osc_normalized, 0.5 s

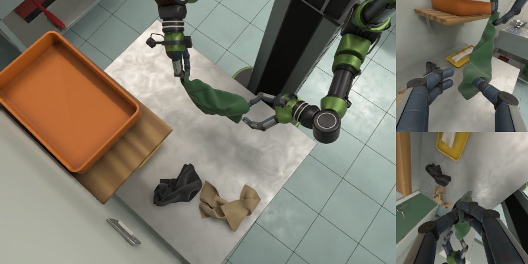R 407 -138 1181, 16 34 -93, -79 -51 -33, 0, tips 0 -6 144, 12 2 147, -12 2 147. L 355 85 1120, 57 -69 -44, -77 -64 0, 31, tips 0 25 146, 12 -23 146, -12 -23 146. Base. Camera 729 210 2141, -21 -19 -96, -66 75 0

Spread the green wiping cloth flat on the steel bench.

[0.037, 0.060, 0.099, -0.168, -0.042, 0.119, 1.00, 0.000, 0.000, 0.000, 0.000, 0.000, 0.000, 0.000, 0.000, 0.000, -0.033, -0.088, -0.472, -0.157, -0.116, -0.028, 0.51, 0.000, 0.000, 0.000, 0.000, 0.000, 0.000, 0.000, 0.000, 0.000, 0.000, 0.000, 0.000]
